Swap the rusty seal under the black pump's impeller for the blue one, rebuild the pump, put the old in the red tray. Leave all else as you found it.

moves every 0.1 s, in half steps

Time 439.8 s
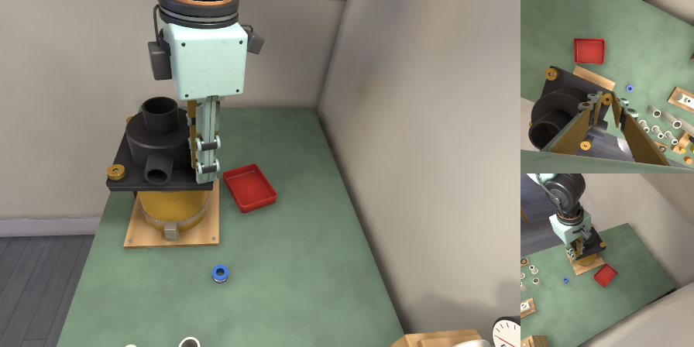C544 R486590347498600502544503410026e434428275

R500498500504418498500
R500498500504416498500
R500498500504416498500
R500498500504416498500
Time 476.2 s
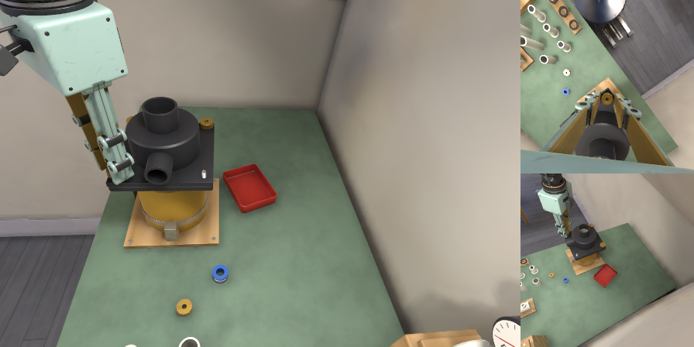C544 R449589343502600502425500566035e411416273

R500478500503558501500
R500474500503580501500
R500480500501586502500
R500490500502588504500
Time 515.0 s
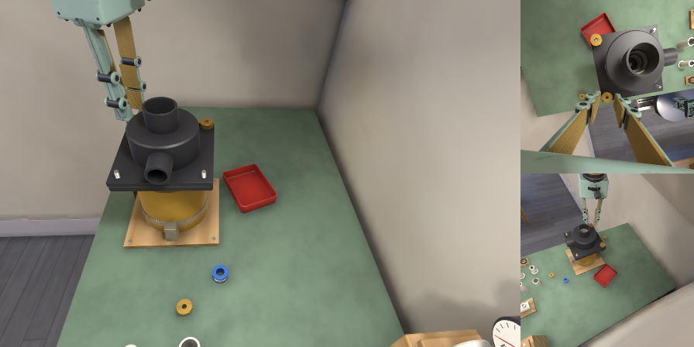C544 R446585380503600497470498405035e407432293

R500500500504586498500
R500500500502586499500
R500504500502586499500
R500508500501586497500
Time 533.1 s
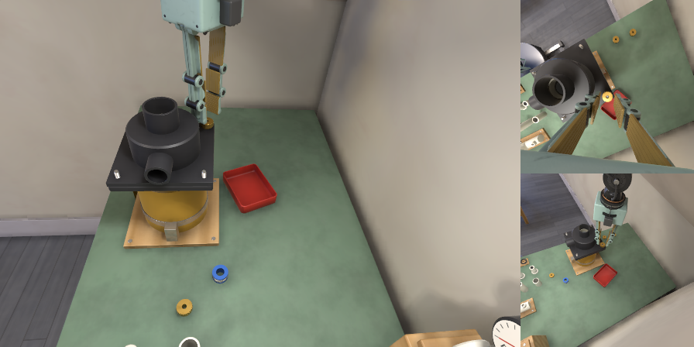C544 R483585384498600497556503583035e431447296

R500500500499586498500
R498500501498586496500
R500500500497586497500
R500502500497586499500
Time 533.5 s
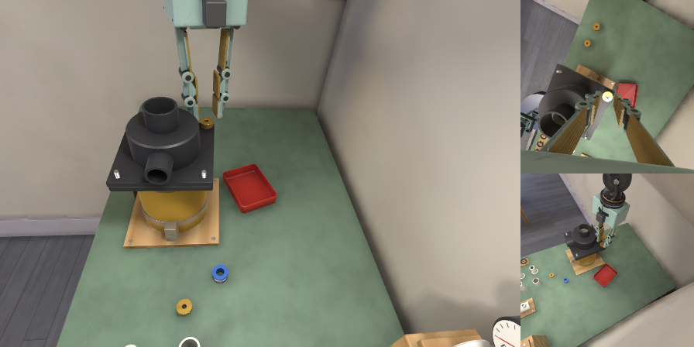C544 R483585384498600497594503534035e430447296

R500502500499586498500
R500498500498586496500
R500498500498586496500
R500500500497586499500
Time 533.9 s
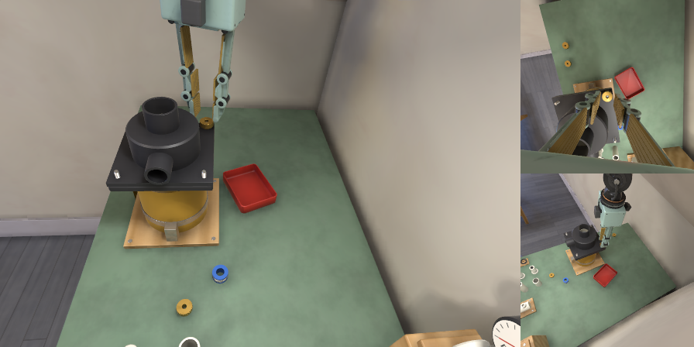C544 R483585384498600497596501473035e430447296

R500500500499586498500
R500502500499586498500
R499504498497586497500
R502510499497586499500
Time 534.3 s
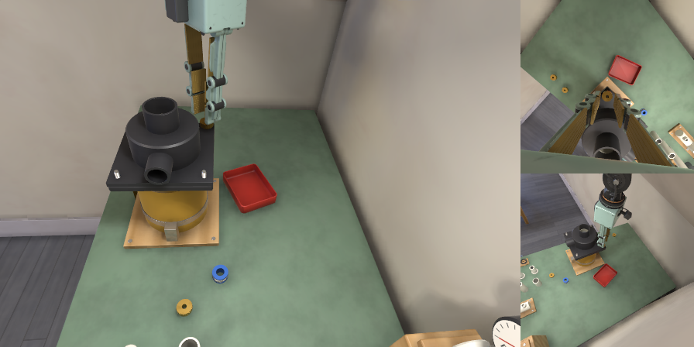C544 R483585384498600497562499422035e430447296

R501518502499586498500
R500524500498586496500
R500522500498570496465
R500514500499538498500
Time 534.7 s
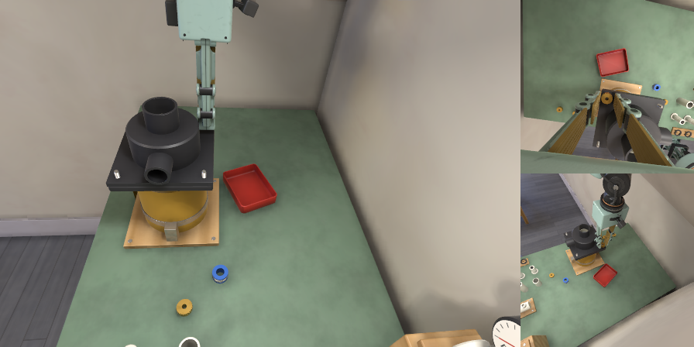C544 R483589384498600497513497401035e431449297

hold
hold
hold
hold
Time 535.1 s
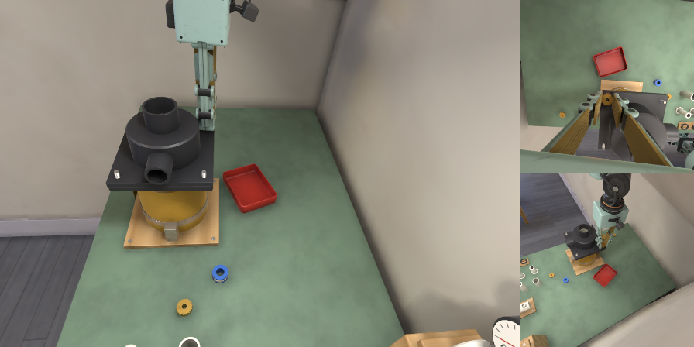C544 R483590384498600497503497400027e431449297

hold
hold
R499498498501464502500
R499498498502430504500
R499498498502414504500
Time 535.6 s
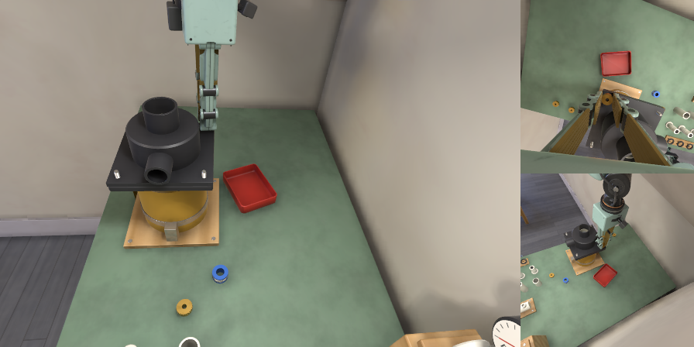C544 R483590384498600497533498406027e431449297

R499498498503412503500
R499498498503412503500
R499498498502412504500
R499498498502412504500
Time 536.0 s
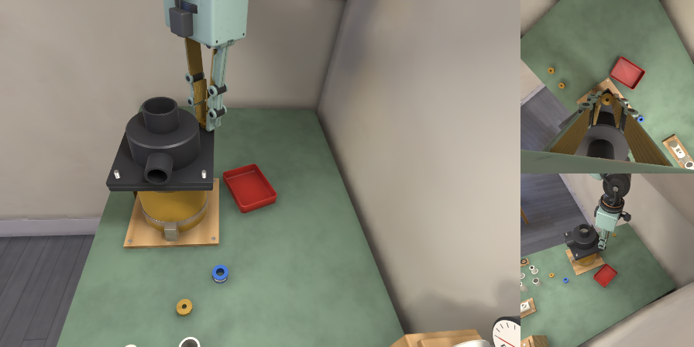C544 R483590384498600497582500442027e431449297

R499498498502410504500
R499498498503410503500
R499498498502412504500
R499498498502414504500
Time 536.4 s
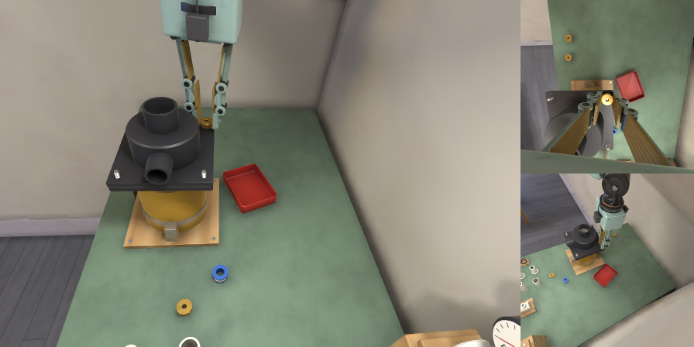C544 R483590384499600498600501502027e431448297

R501498497500414504500
R501498497500412504500
R501498497500412504500
R501498497502414504500
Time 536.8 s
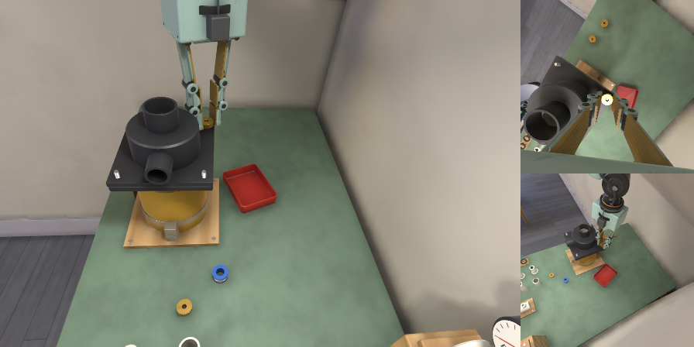C544 R483590384499600498584502554027e431448297

R501498497500414504500
R502498499500414504500
R502498499499414503500
R502498499501414502500
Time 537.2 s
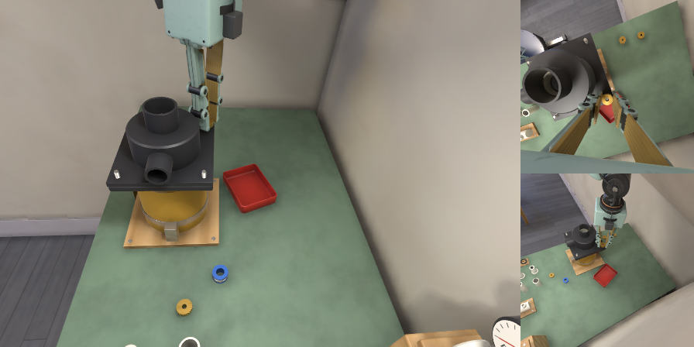C544 R483590384498600498530503595027e431449297

R502498499501414502500
R502498499502414504500
R502498499502412504500
R502498499503414501500
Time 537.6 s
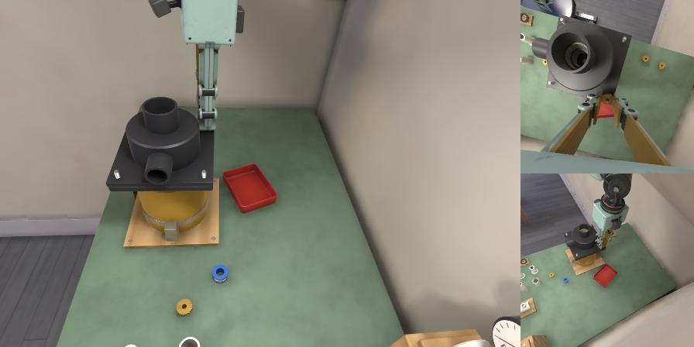C544 R483590384497600497469502595027e432449297

R502498499503414501500
R502498499503414503500
R500498500502438504500
R500498500503472501500
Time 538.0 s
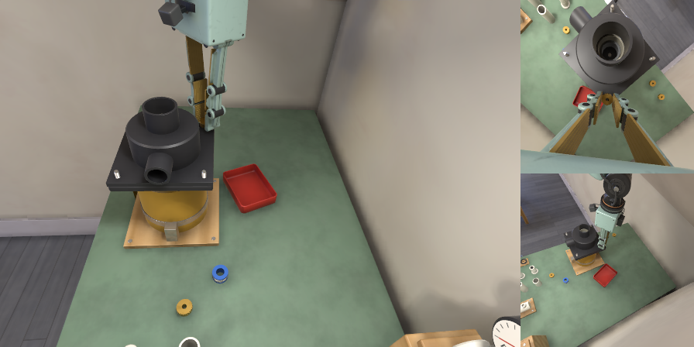C544 R483590384498600497427501568027e431449298

hold
hold
R502498499499500503510
R502498499501500502508
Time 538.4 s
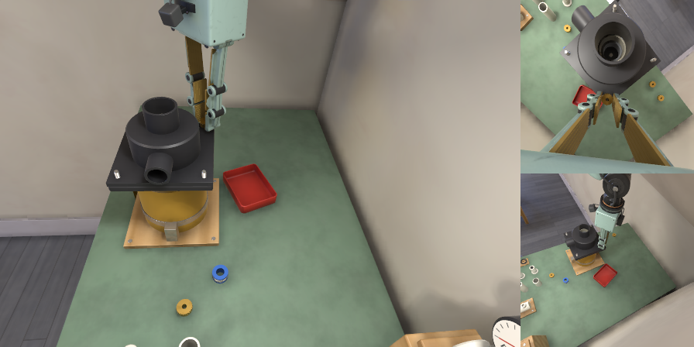C544 R483590384498600497427500568032e431449297

R502498499500500500500
hold
R498498501500510500500
R500486500499542498500
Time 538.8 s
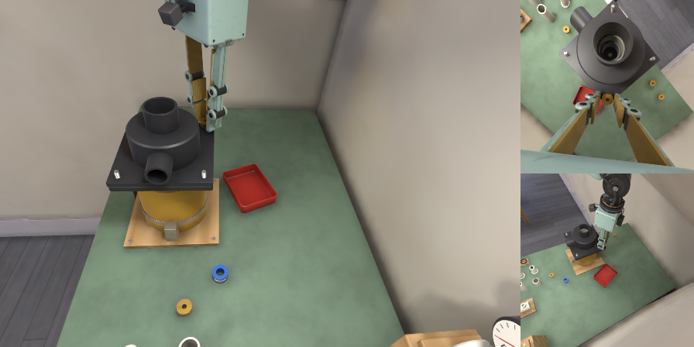C544 R483589384498600497430500572035e431449297

R500474500499572498500
R500474500499584498500
R500484500497586499500
R500494500497586499500
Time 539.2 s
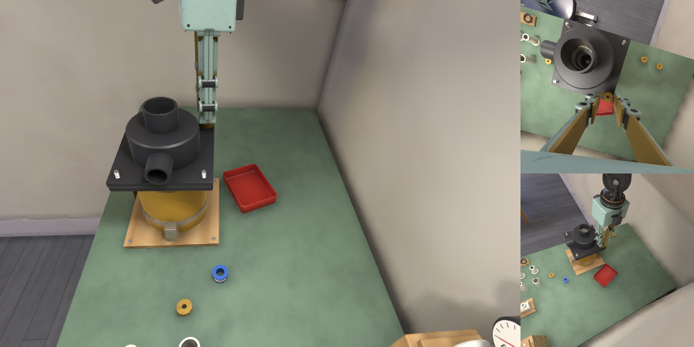C544 R483585384498600498483502599035e431447296

R500498500497586497500
R500500500497586497500
R498500501498586496500
R500502500499586498500
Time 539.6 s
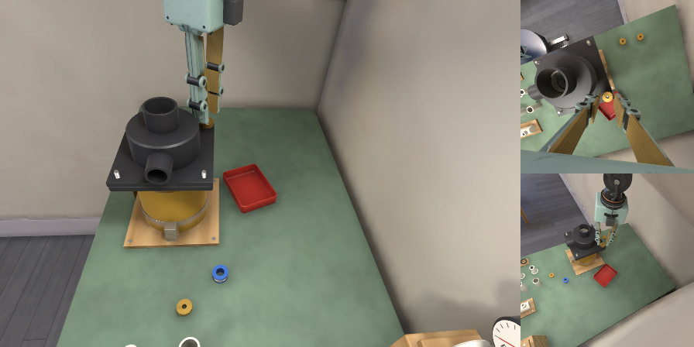C544 R483585384498600497537503593035e430447296

R500498500499588498500
R501500502497586499500
R500502500497586499500
R500500500498586496500
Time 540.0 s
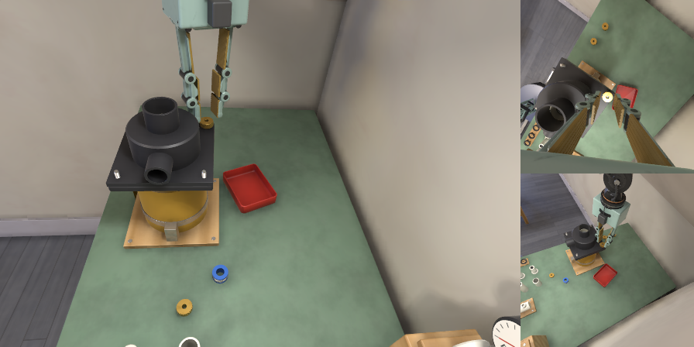C544 R483585384497600497588503547035e431447296

R502500499498586496500
R500500500497586499500
R500500500497586499500
R500500500498586496500
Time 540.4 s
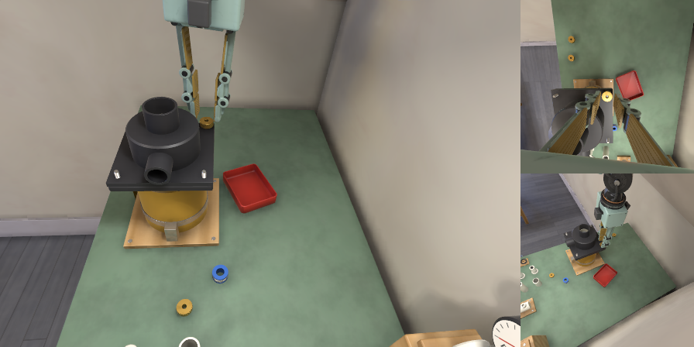C544 R483585384498600497599502486035e431447296

R498498501498586496500
R500500500499586498500
R500500500497586499500
R499502498497586499500
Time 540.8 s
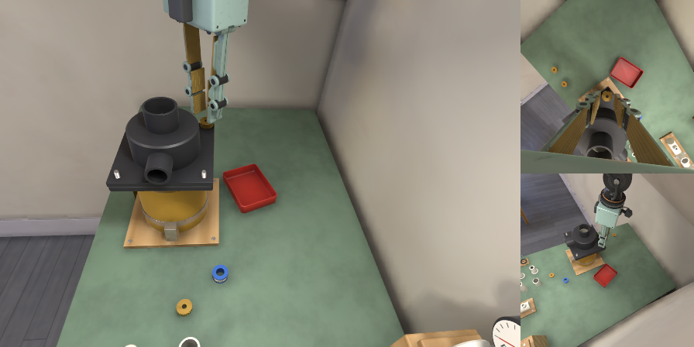C544 R483585384498600497572500431035e431447296

R500508500498586496500
R500514500498586496500
R500522500499584498500
R500528500499580498465
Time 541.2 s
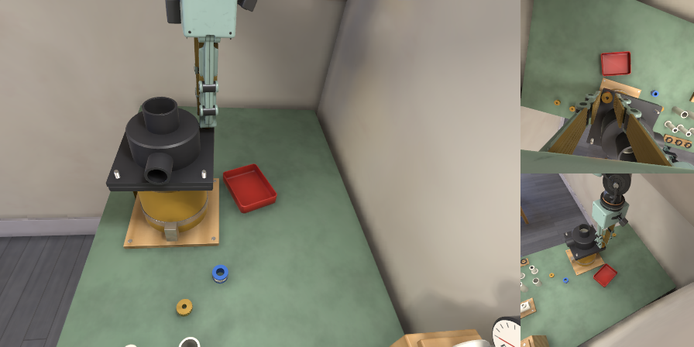C544 R483588384498600497519498402035e431448296

R500518500499552498500
hold
R500498500500502500500
hold
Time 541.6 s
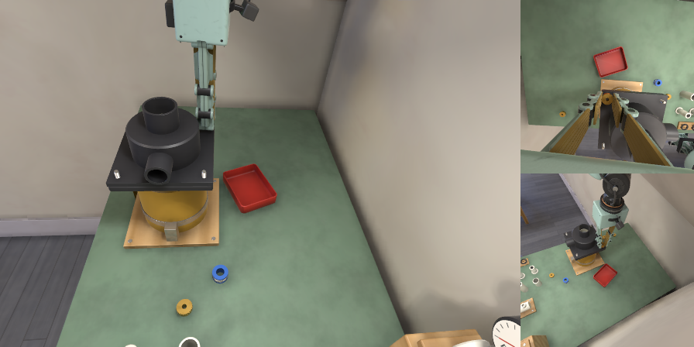C544 R483590384498600497504497400026e431449297

hold
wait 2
R500498500501466502500
R500498500501430502500
R500498500501414502500
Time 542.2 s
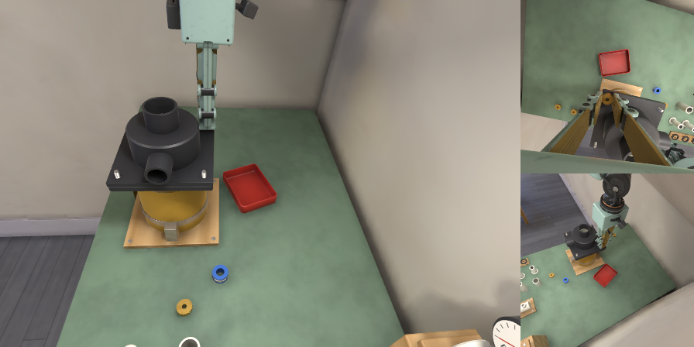C544 R483590384498600497527498404026e431449297

R500498500503414501500
R500498500503414503500
R500498500502414504500
R500500500502414504500
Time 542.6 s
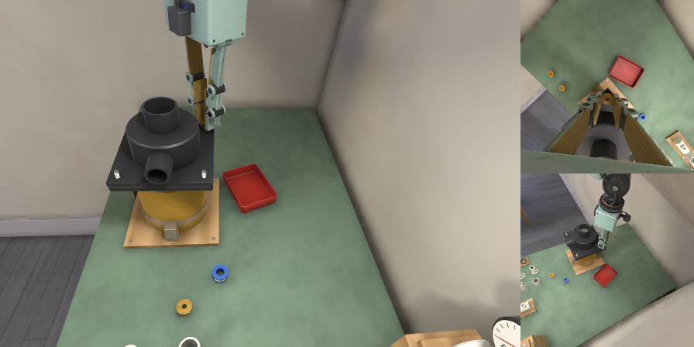C544 R483590384498600497578500438026e431449297

R500500500502416504500
R500500500503416503500
R500500500503414503500
R500498500502414504500
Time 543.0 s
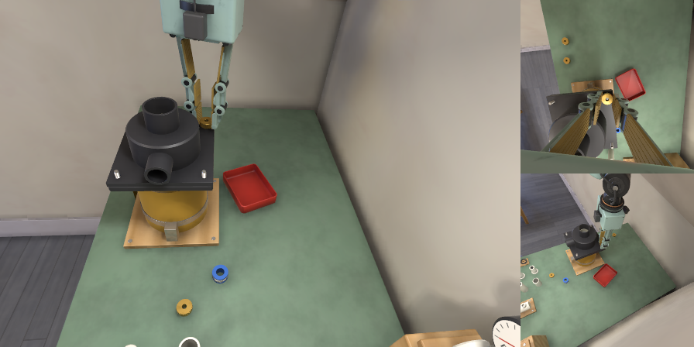C544 R483590384499600497600501494026e431449297

R500498500502414504500
R500500500502414504500
R500500500502414505500
R500500500500414504500
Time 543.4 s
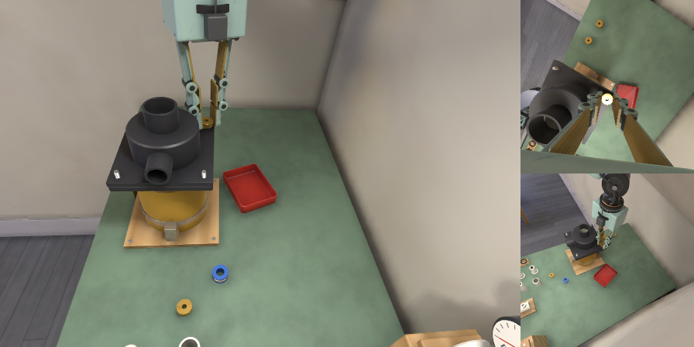C544 R483590384499600498584502554026e431448297

R500500500500414504500
R500498500502414504500
R500498500502414504500
R500498500502414504500
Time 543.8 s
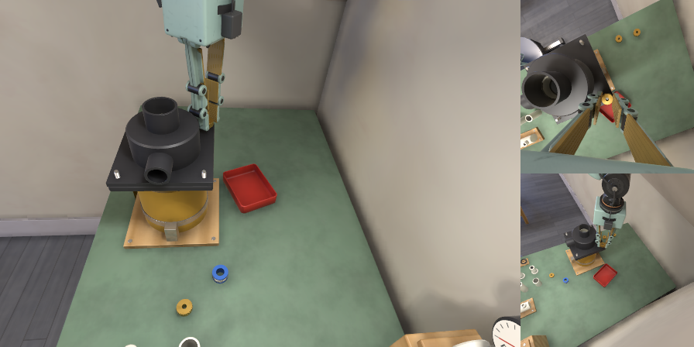C544 R483590384498600498538503593026e431448297

R500500500501414502500
R500500500501414502500
R500500500501414502500
R500500500502414504500
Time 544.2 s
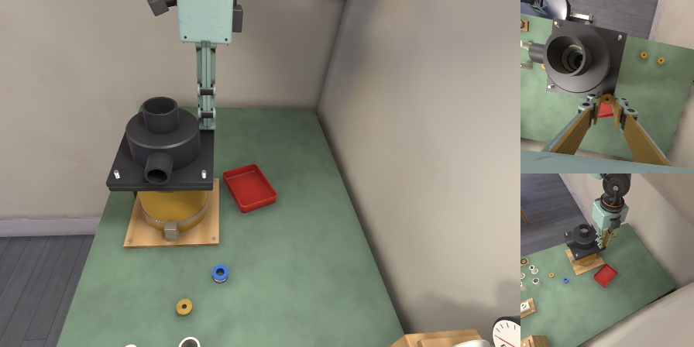C544 R483590384498600497477502597026e431449297

R500500500502414504500
R500500500502414504500
R499500498503440501500
R499500498503472501500
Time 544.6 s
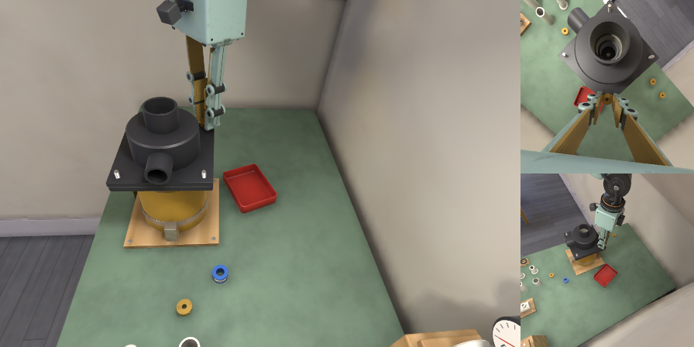C544 R483590384498600497430501572026e431449297

R499500498501494502500
hold
hold
R499500498500502500510
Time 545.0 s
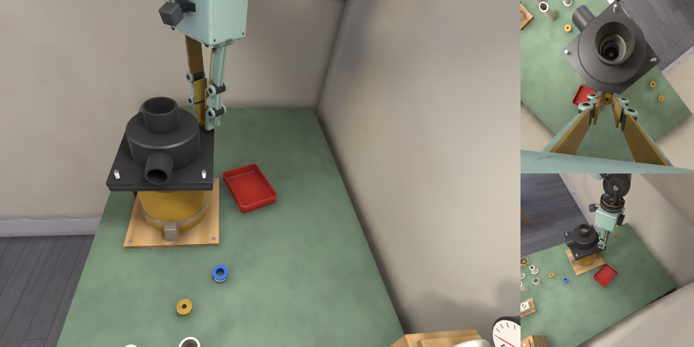C544 R483590384498600497426501568026e431449297

R499500498500502500509
hold
hold
R501498502
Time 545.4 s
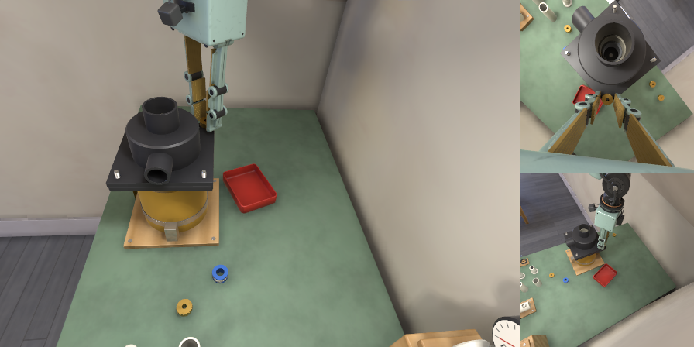C544 R483590384498600497427501568035e431449297

R501490502500524500500
R500478500500558500500
R500474500499580498500
R500478500497588497500
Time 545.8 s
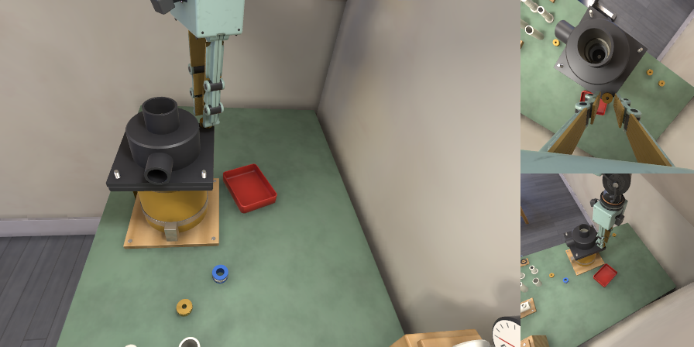C544 R483586384498600498454501589035e431447296

R500490500497588497500
R500496500497586499500
R500498500499586498500
R500500500499588498500
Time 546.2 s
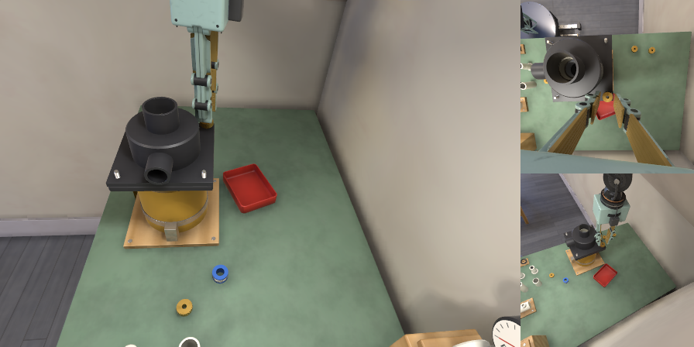C544 R483585384498600498515503599035e431447296

R500502500497586497500
R502500499497588497500
R500502500497588499500
R499500498499586498500
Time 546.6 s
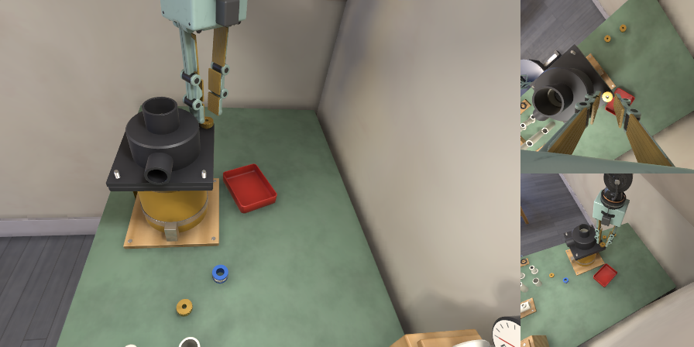C544 R483585384497600497571504571035e431447296

R500500500498586496500
R500500500498586496500
R500500500498586496500
R500500500497586499500
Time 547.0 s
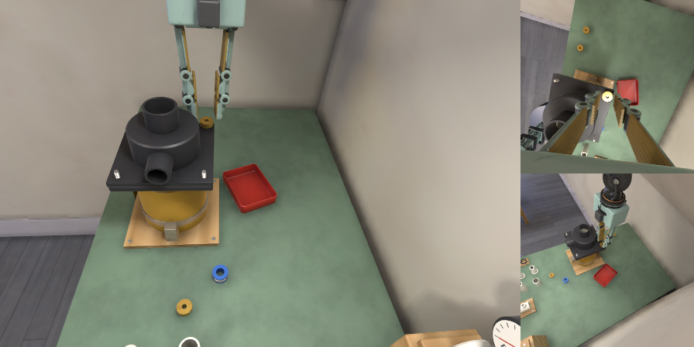C544 R483585384498600497599502516035e430446296

R498500501497586499500
R501500502499586498500
R500500500498588496500
R500500500498588496500
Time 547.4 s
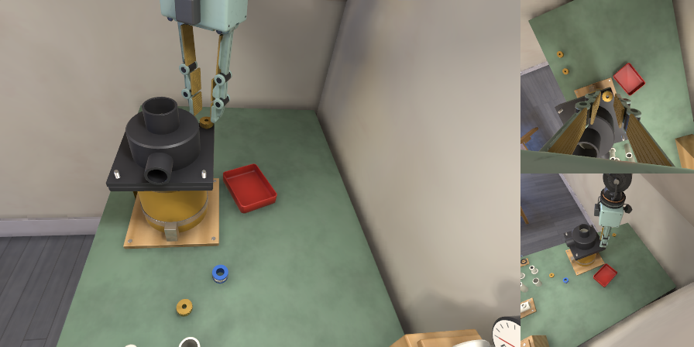C544 R483585384498600497590501455035e430447296

R500500500497586499500
R500498500499586498500
R502500499499586498500
R500500500498588496500
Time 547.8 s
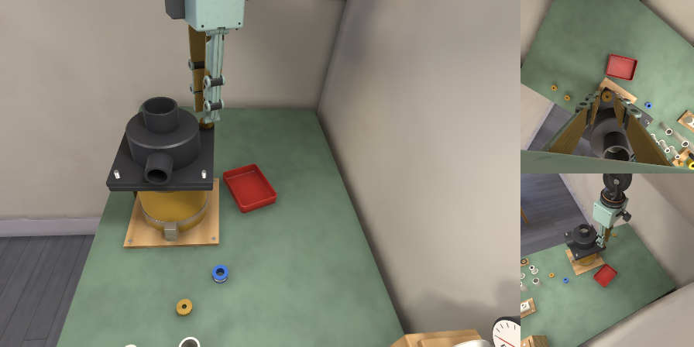C544 R483585384498600498546499411035e430446296

R500500500497586499500
R498500501497586499500
R500500500499586498500
R500500500498586496500
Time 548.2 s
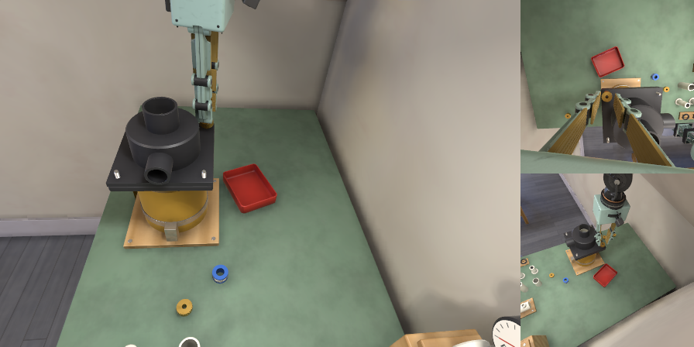C544 R483585384498600497486497401035e431447296

R500500500498588496500
R500500500497588499500
R500500500497586499500
R502500499499586498500
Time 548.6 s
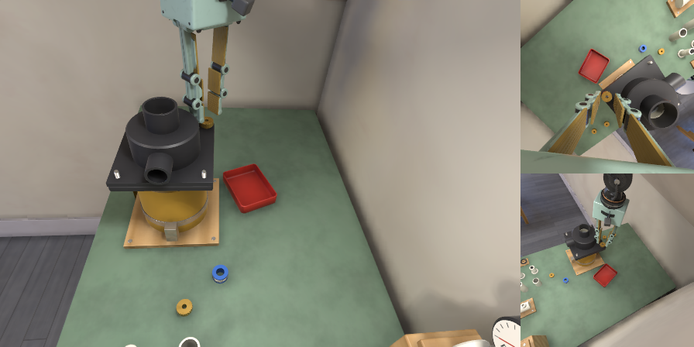C544 R483584384497600497430496429035e431447296

R500502500498586496500
R500504500498586496500
R498508501497586497500
R500516500497586499500
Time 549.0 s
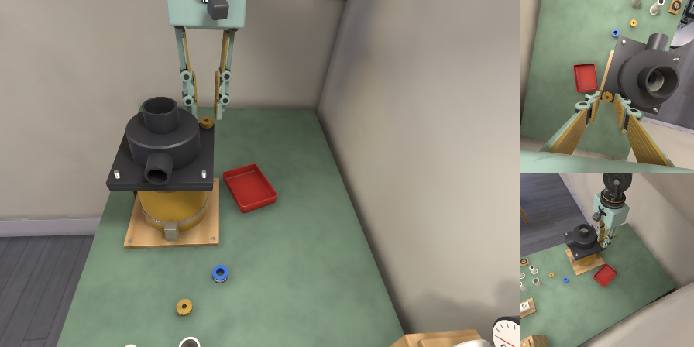C544 R483585384498600497401497483035e431447296

R500524500499588498500
R500526500499574498465
R500514500499540498500
hold
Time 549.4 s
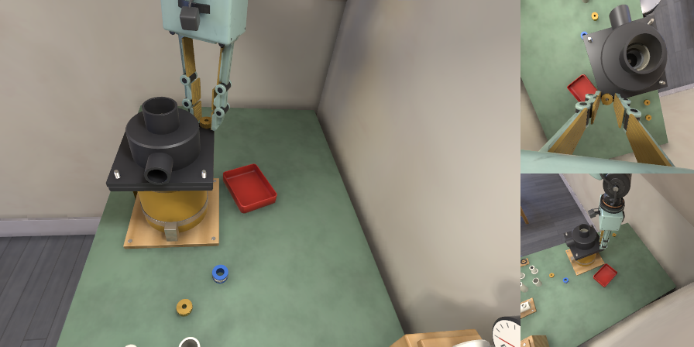C544 R483590384497600497405499532030e431449297

R500498500
R500498500500500500500
hold
hold
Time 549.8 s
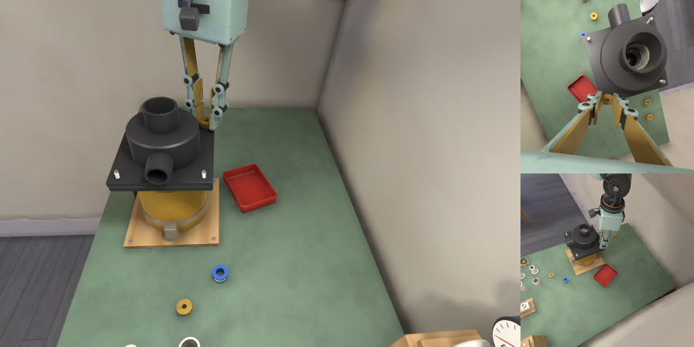C544 R483590384498600497405499533026e431449297

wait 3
R500496500
hold
hold
R500496500502466499500
R500496500503430501500
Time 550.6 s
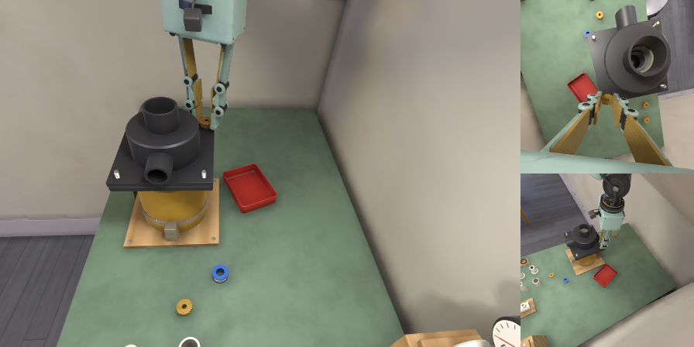C544 R483590384498600497401499517026e431449297

R500496500503414501500
R500496500502416504500
R500496500502416504500
R500496500502416504500
